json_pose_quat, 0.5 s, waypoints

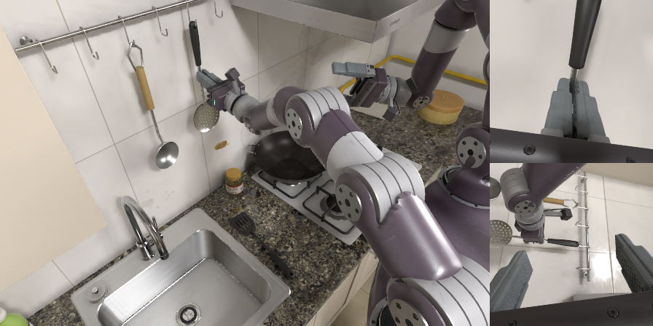R 418 -200 565, 76 62 17, -35 18 92, 94. L 750 -100 535, 97 -14 19, -14 -99 -1, 8. Camera 137 466 946, 48 -57 -67, -79 -62 -4
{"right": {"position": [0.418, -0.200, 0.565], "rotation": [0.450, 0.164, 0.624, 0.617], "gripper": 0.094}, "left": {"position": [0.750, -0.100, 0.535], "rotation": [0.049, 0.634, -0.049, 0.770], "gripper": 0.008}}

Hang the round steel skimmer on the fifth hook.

{"right": {"position": [0.418, -0.200, 0.566]}, "left": {"position": [0.749, -0.100, 0.536], "rotation": [0.049, 0.635, -0.050, 0.770], "gripper": 0.026}}
